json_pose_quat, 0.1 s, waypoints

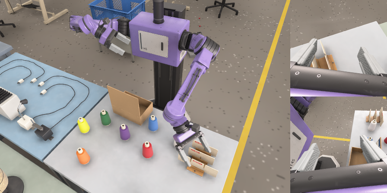R 378 -34 392, -21 83 -52, 96 26 3, 94. L 685 480 187, 32 67 -67, 86 -50 -10, 94. Base. Camera 1154 535 1007, -59 -36 -72, -47 88 -5
{"right": {"position": [0.378, -0.034, 0.392], "rotation": [0.382, -0.524, -0.697, -0.307], "gripper": 0.094}, "left": {"position": [0.685, 0.480, 0.187], "rotation": [0.240, -0.804, -0.436, -0.326], "gripper": 0.094}, "base": [0.000, 0.000, 0.000]}

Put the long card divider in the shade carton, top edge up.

{"right": {"position": [0.379, -0.035, 0.392]}, "left": {"position": [0.660, 0.473, 0.183], "rotation": [0.202, -0.739, -0.594, -0.245]}}
